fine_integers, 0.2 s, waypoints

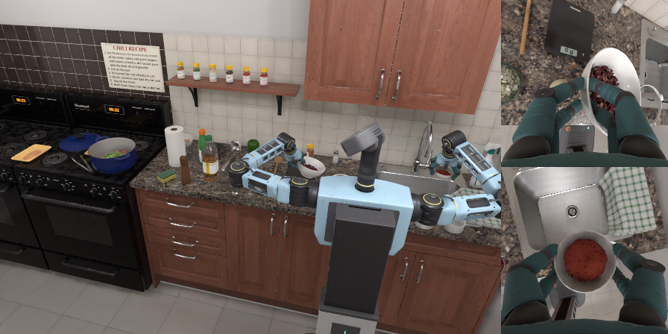R 471 -369 279, 41 -11 -91, -25 -97 0, 70, tips 19 -41 130, 19 45 131, -19 44 131, -19 -42 131. L 539 290 200, 54 -24 -80, 9 -94 34, 0, tips 18 8 130, 19 -5 129, -19 -8 129, -19 6 130. Base. Camera -1136 133 1161, 84 20 -51, 24 -97 0
47069,-36927,27927,29883,-3836,6605,6951,1899,-4109,13047,1857,4462,13115,-1857,4406,13092,-1857,-4150,13121,53882,29037,20015,27104,2588,7802,0,1778,825,13032,1857,-459,12948,-1857,-836,12943,-1857,591,13017,0,0,0

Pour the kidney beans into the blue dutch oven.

46967,-36961,27990,29888,-3842,6625,5497,1851,-1300,12628,2057,-39,12015,-1657,-94,11892,-1657,150,11921,53760,29005,20203,27014,2605,7817,0,1819,-1658,11529,1857,2844,10444,-1857,2577,10481,-1857,-2918,10302,-5681,-775,96
